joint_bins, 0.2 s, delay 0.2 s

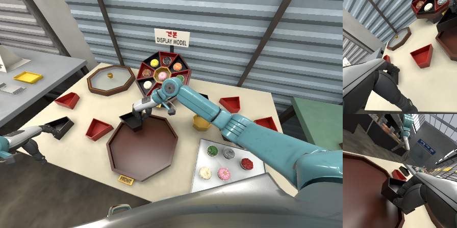R joints 49 12 -47 85 69 -66 -38, 479 48 75, 2 23 -97, 12 96 23, 0, tips 15 39 124, 20 52 126, 5 53 125. L joints -4 101 -17 126 47 -36 59, 407 391 102, 0 0 -100, -100 5 0, 96, tips 15 12 123, 21 -106 124, 4 -106 125. Torso joints 336. Base. Head -13 53. Camera 131 -17 534, 59 -13 -79, -22 -98 0

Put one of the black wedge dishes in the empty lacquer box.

125 127 127 124 128 131 123 0 128 128 128 128 127 128 128 128 128 128 128 128 128 128 128 128 255 128 128 128 128 128 128 128 128 128 128 128 128 128 128 128
